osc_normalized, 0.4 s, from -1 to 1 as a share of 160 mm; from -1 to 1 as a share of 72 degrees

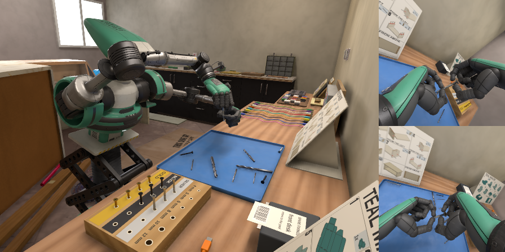R 545 112 191, 10 7 -99, 91 -40 7, 5, tips 17 33 106, 18 61 108, 6 43 74, -10 40 66, -22 39 60. L 546 115 162, -17 -98 -10, -98 17 1, 0, tips 18 -37 106, 19 -53 107, 6 -45 64, -10 -43 57, -22 -41 52. Base. Camera 862 -737 426, -46 83 -32, 87 49 4

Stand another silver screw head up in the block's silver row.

[0.000, 0.000, 0.000, 0.000, 0.000, 0.000, 0.99, 0.000, 0.020, 0.000, 0.004, -0.037, 0.002, 0.000, 0.000, 0.000, 0.000, 0.000, 0.000, 0.000, 0.000, 0.000, 0.000, 0.000, 0.000, 0.000, 0.000, 0.000, 0.99, 0.000, 0.000, 0.000, 0.000, 0.000, 0.000, 0.000, 0.000, 0.000, 0.000, 0.000, 0.000, 0.000, 0.000, 0.000, 0.000, 0.000, 0.000]
